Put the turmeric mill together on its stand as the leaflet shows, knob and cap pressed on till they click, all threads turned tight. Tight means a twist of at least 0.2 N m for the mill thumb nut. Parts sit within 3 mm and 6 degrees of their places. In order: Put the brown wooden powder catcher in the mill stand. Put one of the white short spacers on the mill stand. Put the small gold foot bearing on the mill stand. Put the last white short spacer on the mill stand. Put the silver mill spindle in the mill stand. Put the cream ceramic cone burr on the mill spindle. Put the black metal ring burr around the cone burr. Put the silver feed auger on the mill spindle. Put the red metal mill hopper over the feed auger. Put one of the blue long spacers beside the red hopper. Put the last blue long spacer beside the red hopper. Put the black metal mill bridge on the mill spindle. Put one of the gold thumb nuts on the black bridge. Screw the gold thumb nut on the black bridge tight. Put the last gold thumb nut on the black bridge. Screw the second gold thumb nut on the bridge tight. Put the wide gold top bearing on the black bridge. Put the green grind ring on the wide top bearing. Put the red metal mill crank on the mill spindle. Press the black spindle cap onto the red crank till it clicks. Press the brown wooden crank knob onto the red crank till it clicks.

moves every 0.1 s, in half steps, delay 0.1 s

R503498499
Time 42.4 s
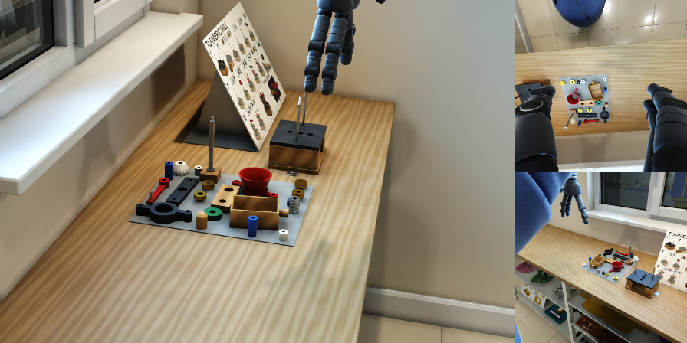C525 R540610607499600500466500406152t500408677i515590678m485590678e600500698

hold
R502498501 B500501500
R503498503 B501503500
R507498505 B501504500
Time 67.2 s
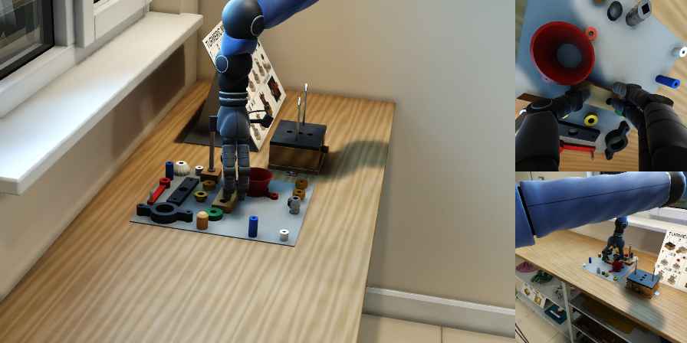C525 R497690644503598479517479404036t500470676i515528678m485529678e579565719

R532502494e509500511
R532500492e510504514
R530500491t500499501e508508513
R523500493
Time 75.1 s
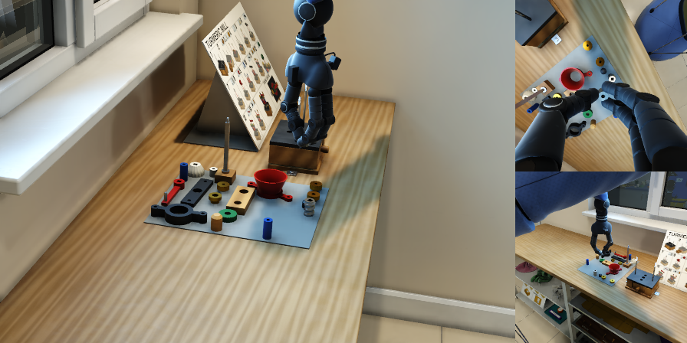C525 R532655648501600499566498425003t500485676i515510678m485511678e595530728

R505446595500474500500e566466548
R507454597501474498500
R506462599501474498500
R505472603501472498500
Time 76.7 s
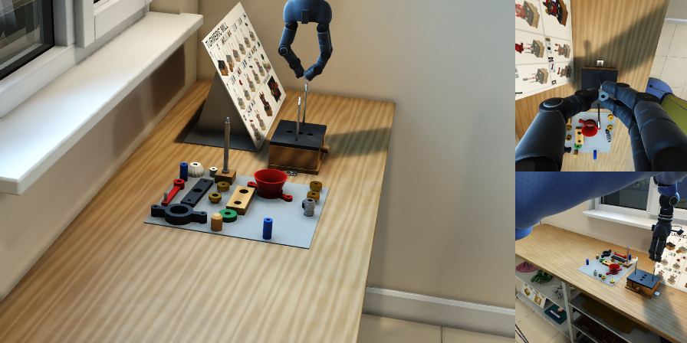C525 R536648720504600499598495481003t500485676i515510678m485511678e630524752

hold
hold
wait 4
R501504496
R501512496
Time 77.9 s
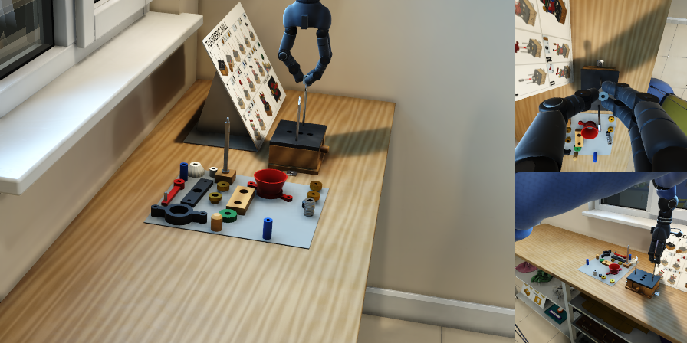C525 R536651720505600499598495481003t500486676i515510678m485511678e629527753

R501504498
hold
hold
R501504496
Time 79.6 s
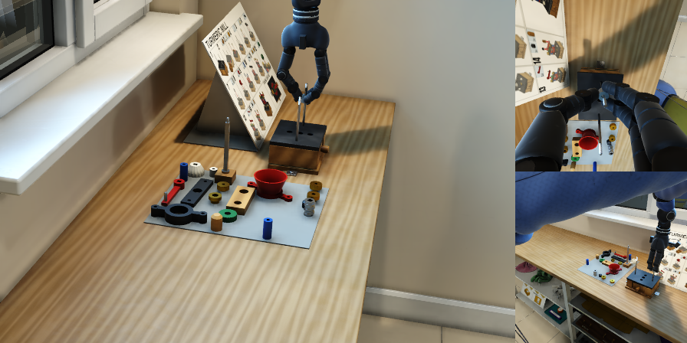C525 R536665720505600499598495481003t500486676i515510678m485511678e625538755

R501546498e488540504
R503538497
R503526497
R503518499t500506498i500496499m500492497
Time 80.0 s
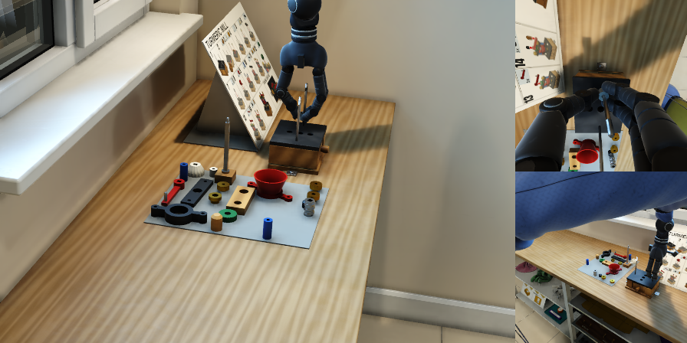C525 R536676720505600498598495481002t500486676i515510678m485511678e624544756

R501506498
hold
Rm500491496
Rt500507497i500495498
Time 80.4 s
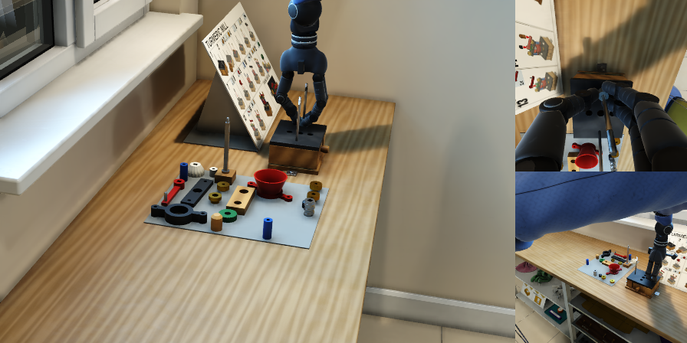C525 R536677720504600499598495481003t500486676i515510678m485511678e624544756

Rt500505498i500496498m500493497
Rt500502499i500499499m500498499
Rt500499500i500501500m500501500
Rt500498500i500502500m500502500
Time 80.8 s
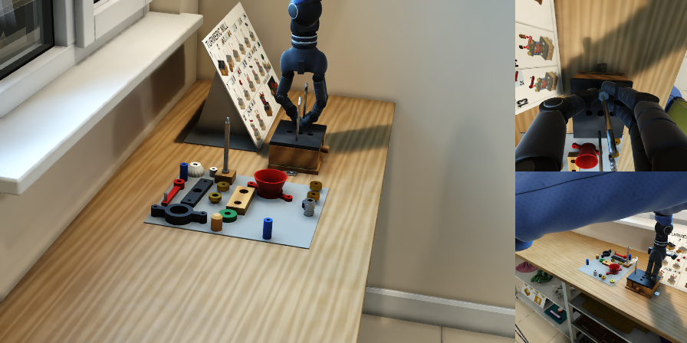C525 R536677720504600499598495481003t500486676i515511678m485512678e624544756

Rt500496500i500503500m500503500
Rt500495500i500504500m500504500
Rt500491501i500510500m500508500
Rt500490501i500510500
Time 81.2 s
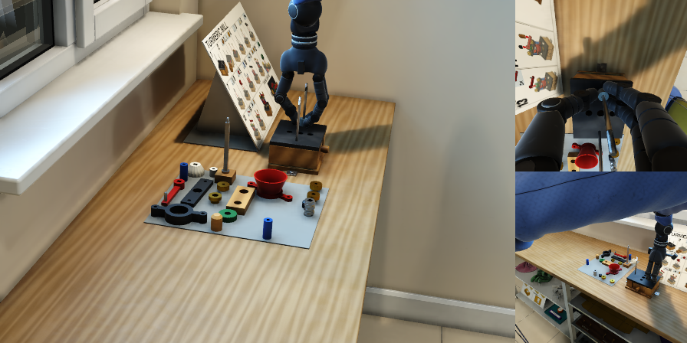C525 R536677720505600499598495481010t500483676i515514678m485516678e624544756

Rt500491501i500506500m500504500
Rt500493501i500501500
Rt500495501
hold
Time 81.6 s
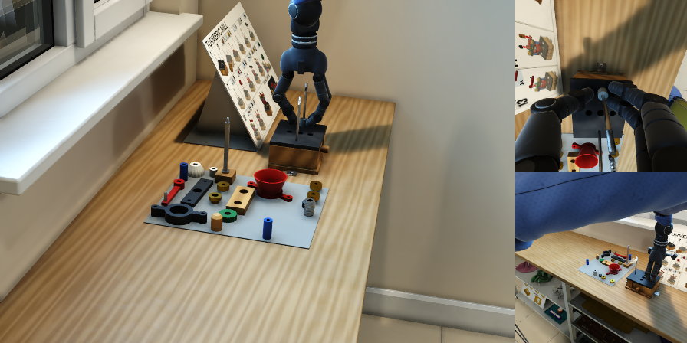C525 R536677720504600499598495481024t500475676i515521678m485521678e624544756

hold
R501486498t500497501
R501468498t500498501
R501440492t500503500
R501416484t500498500i500507500m500506500e507458492
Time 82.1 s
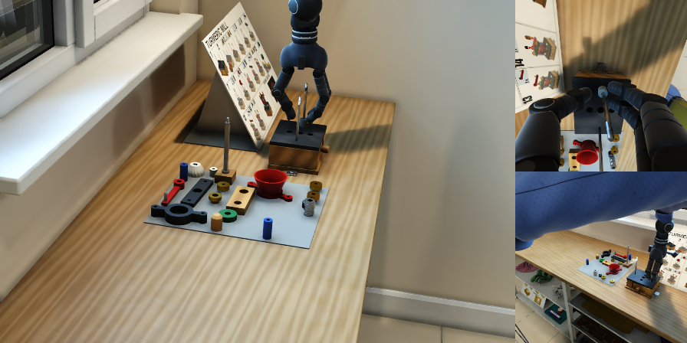C525 R536671720504600498598495481025t500473677i515521678m485521678e625541756

R503406467t500498500
R503406448
R504418427502500501500
R505432413e481462474
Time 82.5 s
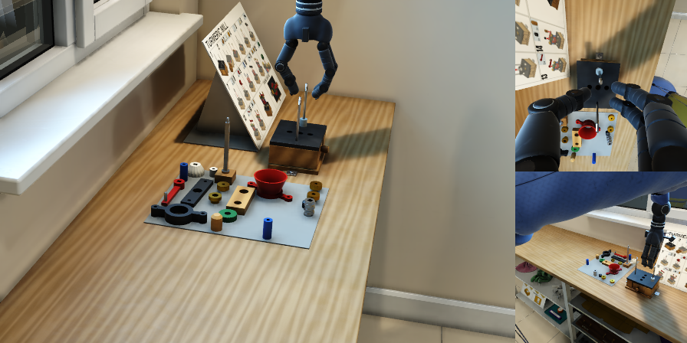C525 R536652709503600499598497481033t500471677i515527678m485527678e627531753

R506450403
R506466396500500500500
R506490392499500502500
R507514394e453506471
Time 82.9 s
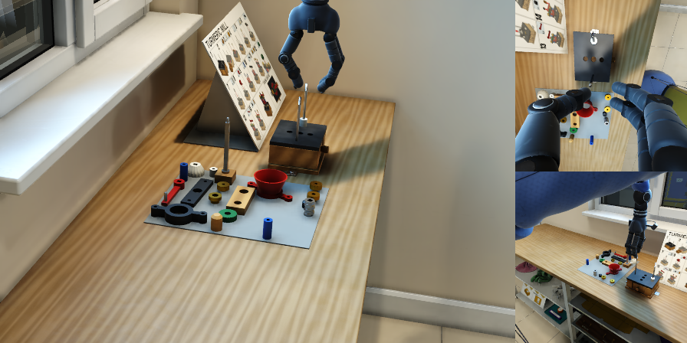C525 R537645688502600500598498481034t500471677i515527678m485527678e620526747

R507536399499500502500e447516469
R505552405e445528470
R507564412
R507570418499500502500
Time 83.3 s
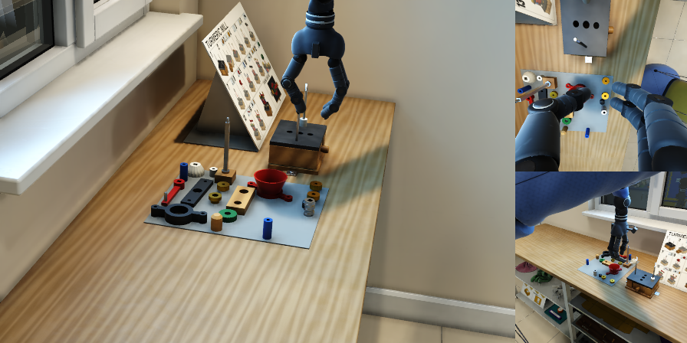C525 R538656668501600500598499481034t500471677i515527678m485527678e607531740

R508576422
R506580428499500502500e445554470
R504582446e453556475
R503578467e469554487
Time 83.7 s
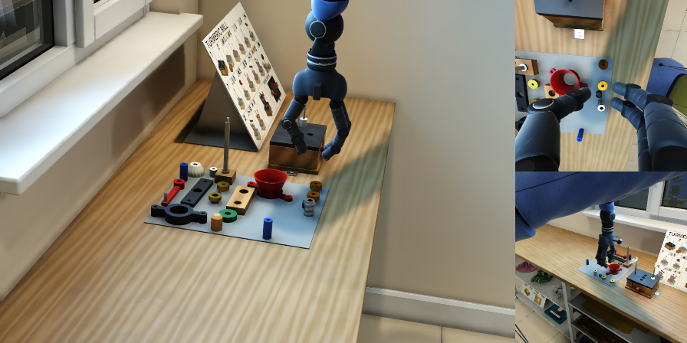C525 R539674653501600501598499481034t500471677i515527678m485527678e595541732

R503560484
R504538495499500502500
R503516499
hold
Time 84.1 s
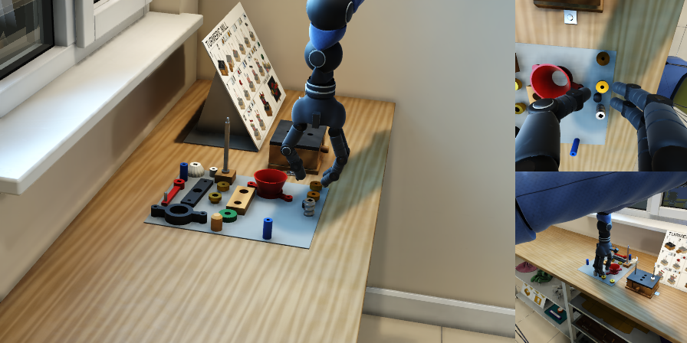C525 R540684651500600500598500481034t500471677i515527678m485527678e592548731

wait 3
R501498498
hold
hold
R501508496
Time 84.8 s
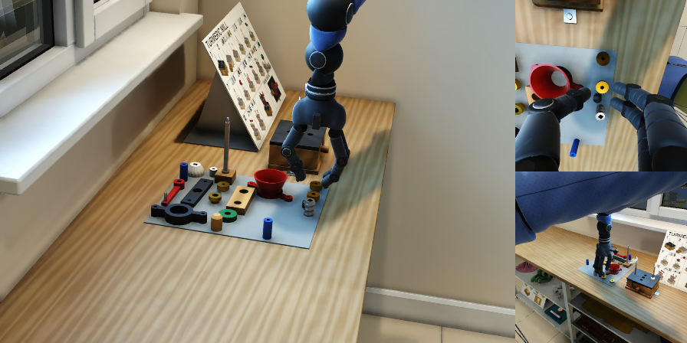C525 R540684651500600500598500481034t500471677i515527678m485527678e592548731

R501520496
R501532496499500502500
R499536497
R501534498
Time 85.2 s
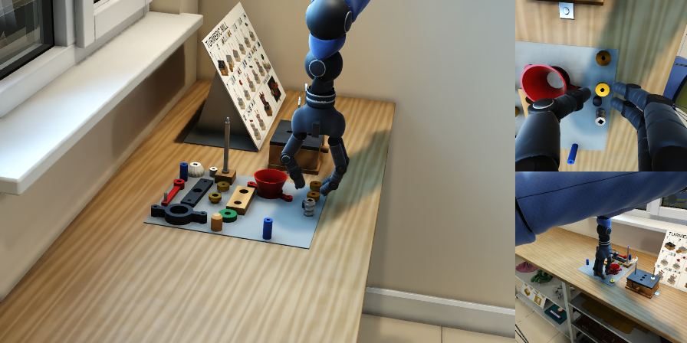C525 R540690651500600500598500481034t500471677i515527678m485527678e591553731

R501524498
R501512496
hold
hold
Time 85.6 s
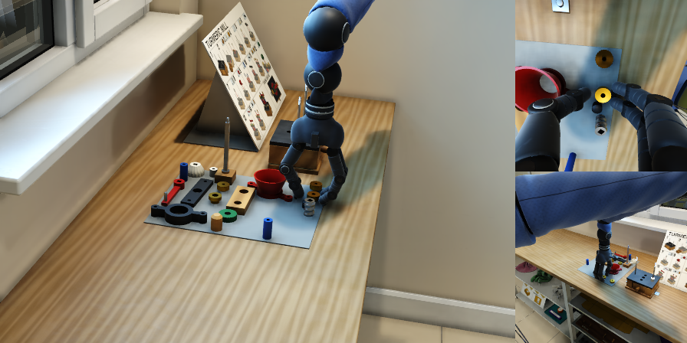C525 R539694651499600500598500481034t500471677i515527678m485527678e590556731

Rt500505500i500496500m500495500
Rt500513500i500488500m500487500
Ri500488500
Rt500503499i500498500m500497499
Rt500505497i500497498m500496498
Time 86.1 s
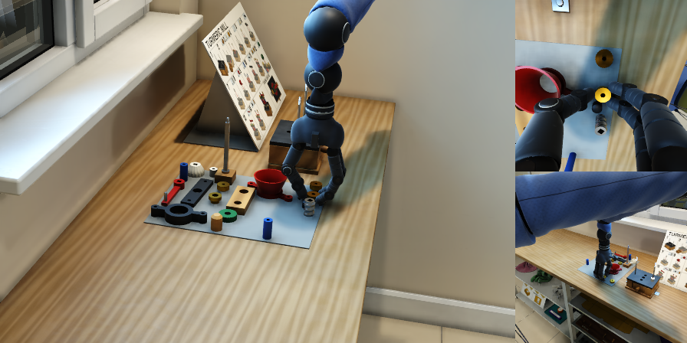C525 R539694651499600500598501481017t500480678i515520679m485519679e590556731

Rt500510495i500494497m500493496
Rt500512496i500492497m500492497
Rt500511496i500492497m500491497
Ri500492497
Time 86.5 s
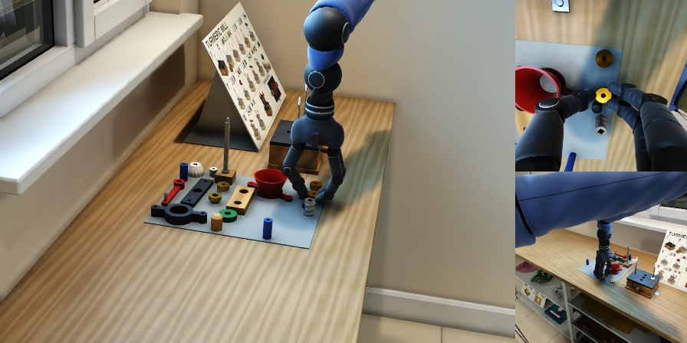C525 R539694651499600500598501481015t500481676i515520678m485519678e590556731

hold
hold
R501484498e501488498
R502468501
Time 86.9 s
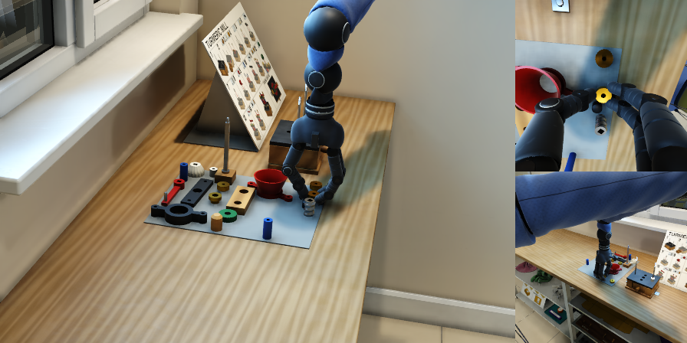C525 R539694651499600500598500481015t500482676i515519677m485519678e590554731

R501446509
R499428521
R496412537
R496410549e546442526
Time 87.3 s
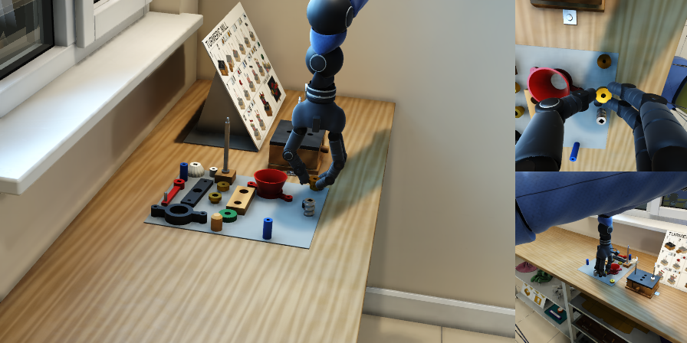C525 R539681654499600499598501481015t500482676i515519677m485519678e596545735

R494410555501500498500
R494410555
R495410558
R495412558
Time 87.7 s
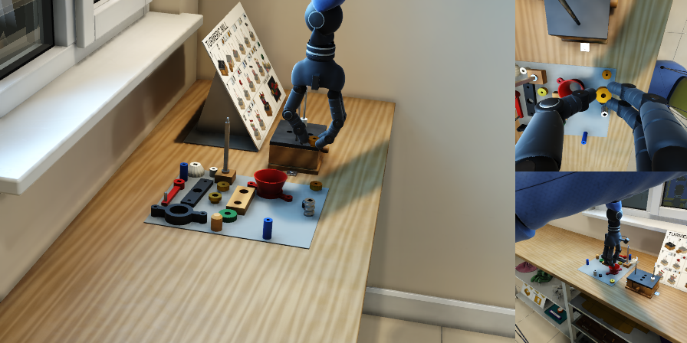C525 R538662667499600499598501481015t500482676i515519677m485518678e608533741

R492422567e547458518
R490436577
R491458588501500498500
R493484595501500496500
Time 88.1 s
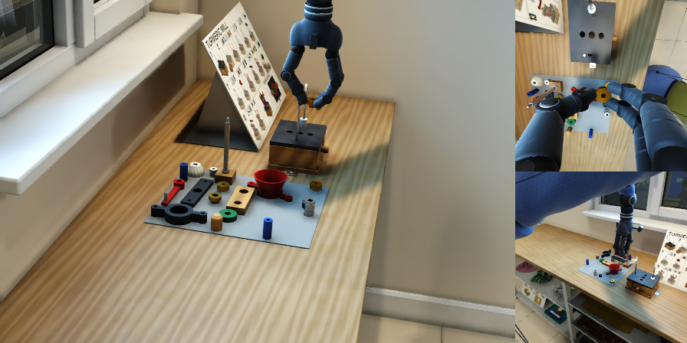C525 R536647683500600499598500481015t500482676i515519677m485518678e619527747

R490512596
R491538588e518524521
R494566568e505536516
R498584544e493550514
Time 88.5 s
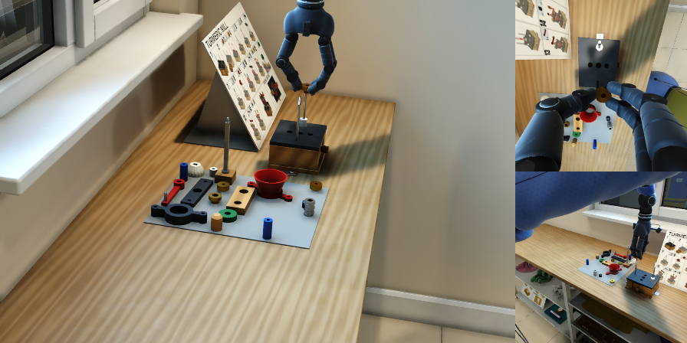C525 R534652703501600499598499481015t500482676i515519677m485518678e623531752

R501590522e486554510
R500582506
R501560498
R503536497
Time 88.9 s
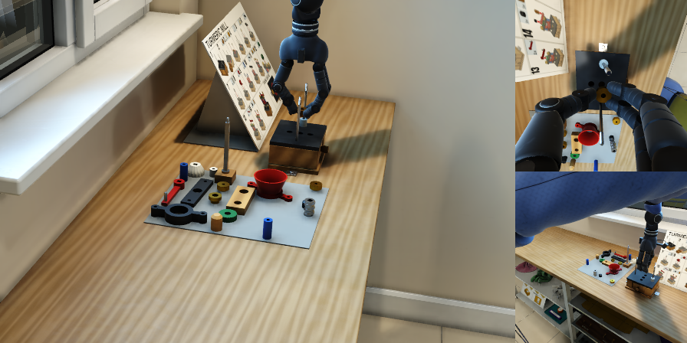C525 R533671708502600500598498481015t500482676i515519677m485518678e620541753

R503514497
hold
hold
hold
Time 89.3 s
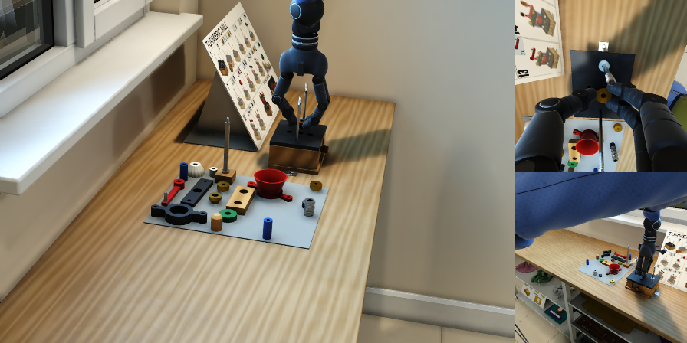C525 R534674708501600500598499481015t500482676i515519677m485518678e620542753

hold
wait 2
R499504496503500499500
R498510495504500499500
R498512495504500499500
